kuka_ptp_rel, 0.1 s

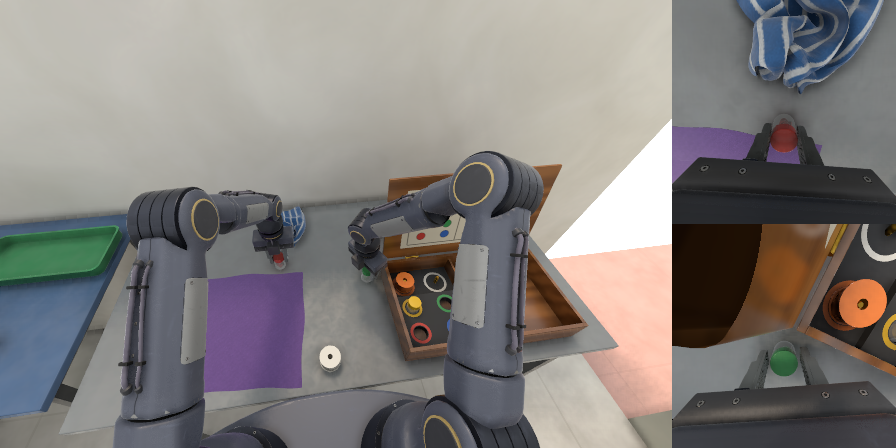R joints -1 49 7 99 -51 43 107, 495 -171 839, 7 -12 -99, -87 -50 0, 43. L joints -16 62 -11 72 -13 51 19, 579 97 839, 0 0 -100, 0 -100 0, 33. Torso joints 529. Base. Head -8 47. Camera 53 -11 1545, 67 -9 -73, -14 -99 0

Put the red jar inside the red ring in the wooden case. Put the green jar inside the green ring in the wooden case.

R: GRIP(25.9)
L: GRIP(26.9)
